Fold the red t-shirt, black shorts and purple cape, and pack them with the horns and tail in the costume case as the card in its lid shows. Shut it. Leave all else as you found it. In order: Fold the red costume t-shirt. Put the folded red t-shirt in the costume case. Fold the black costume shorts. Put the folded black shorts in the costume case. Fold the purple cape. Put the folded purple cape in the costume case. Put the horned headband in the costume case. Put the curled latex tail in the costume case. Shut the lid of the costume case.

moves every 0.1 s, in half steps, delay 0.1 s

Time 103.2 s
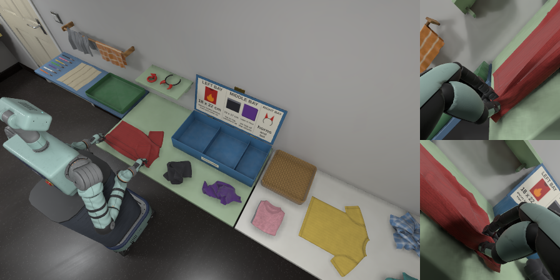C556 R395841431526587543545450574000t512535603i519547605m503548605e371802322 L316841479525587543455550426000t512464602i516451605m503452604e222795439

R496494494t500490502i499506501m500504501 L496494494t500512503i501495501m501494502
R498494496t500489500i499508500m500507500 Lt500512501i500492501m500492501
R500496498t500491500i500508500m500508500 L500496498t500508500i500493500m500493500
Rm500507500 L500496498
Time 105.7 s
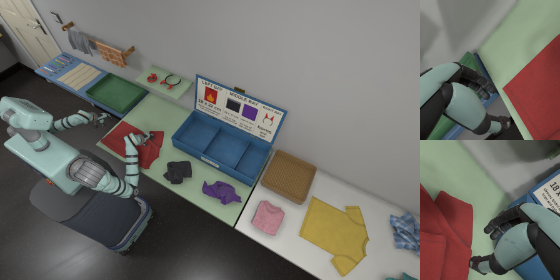C556 R404816458504600507551492585038t513514605i518565605m503565606e391808369 L327816498505600507448508415039t512486605i518435605m503435605e242794464

hold
hold
R502500498
L500500498
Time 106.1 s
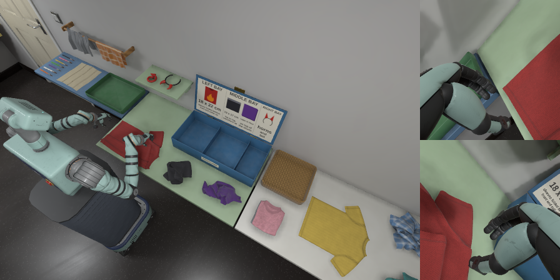C556 R404816457504600507551492585038t513514605i518565605m503565606e392808368 L327816498505600507448509415039t512486605i518435605m503435605e242794464

hold
hold
hold
R505500518498500502500 L505498508498500502500i500501500
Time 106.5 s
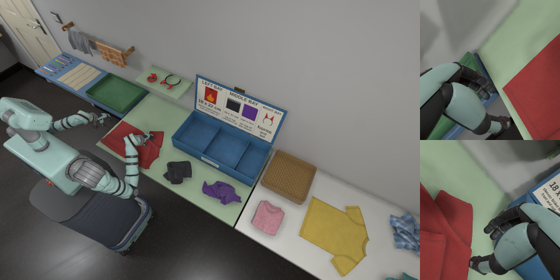C556 R404816457505600507551492585038t513514605i518565605m503565606e392808368 L327816498505600507448509415039t512486605i518435605m503435605e242794464

R509500541t500501500i500499500m500499500 L515498519t500498500i500502500m500502500
R513506561496500502500t500505499i500497499m500498499 L522504530496500504500t501495500i500503500
R517512573496500504500t500503500i500498500m500497500e521478566 L525512538494500504500t500498500i500502500m500502500
R515516573496500504500t500504500i500497500m500498500e531470563 L523518538496500504500t500496500i500503500m500502500
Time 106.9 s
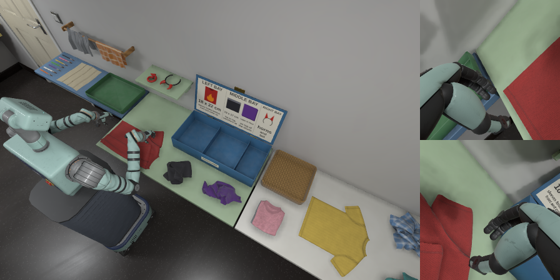C556 R406817466503600504552495586036t513515604i518564605m503564605e393806377 L330817502503600505448506415036t513485605i518437605m503436605e246794467

R513520567496500504500t500509498i500494499m500496499e538466555 L522522534496500504500t501491498i500506499m500504499
R513526561t500501500i500499500m500499500e530470548 L520526530t500498500i500501500m500501500
R514532555500500502500t500506499i500496499m500497499e517474543 L520530528498500502500t500495499i500504499m500502499
R511536547500500502500t500497501i500501501m500499500e509478539 L516534525t499503501i500499501m500501501
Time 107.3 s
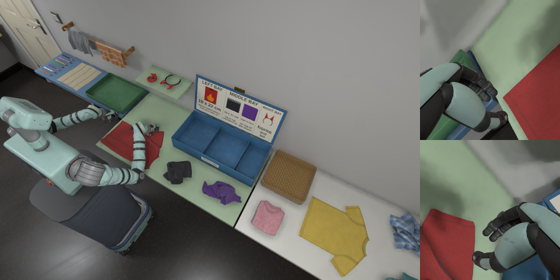C556 R410824483501600500552499586026t513521604i518560605m503561605e400798392 L336824511500600501448501414026t513479604i518441605m503439605e253792472

R509538543t500501500i500499500 L514536523t500502500i500500501
R507544537500500500500t500497501i500501501 L513544519t500498500i500501500m500501500
R506548529m500501500 L511548515500500500500t500501500i500501500m500501500
R504546520t500503500i500498500m500499500 L507544511
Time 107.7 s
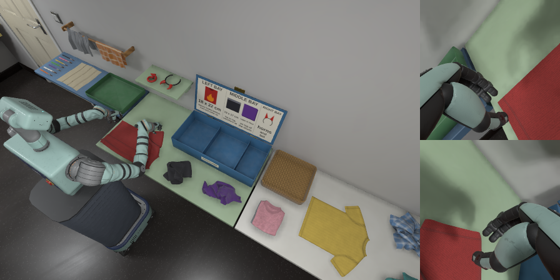C556 R411832491500600499552501585026t513521604i518559605m503560605e401795397 L339832516499600500448500414026t513480604i518441606m503440606e256793472

R503536512t499500500i500499500e507488513 L506534506
R502518504t500499500e510492507 L502518502
Rt500498500e504496500
Rt500499500
